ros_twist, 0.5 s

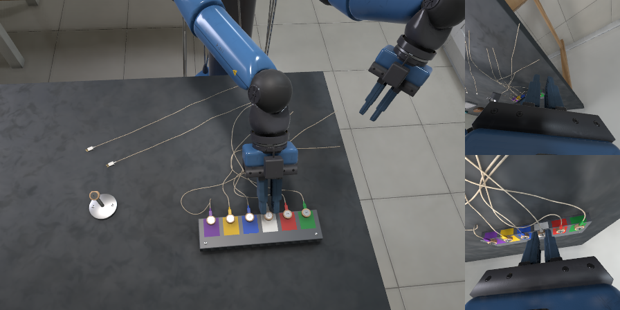R 669 104 45, 64 10 -76, -15 99 0, 14. L 476 306 114, 34 -26 -91, 59 81 -1, 14. Camera 916 14 691, -48 2 -88, -5 100 5

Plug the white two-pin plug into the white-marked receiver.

right_twist: {linear: {x: -0.075, y: -0.080, z: 0.082}, angular: {x: 0.00, y: 0.00, z: 0.31}}
right_gripper: {position: 0.014}
left_twist: {linear: {x: 0.000, y: 0.000, z: 0.000}, angular: {x: 0.00, y: 0.00, z: 0.00}}
left_gripper: {position: 0.014}
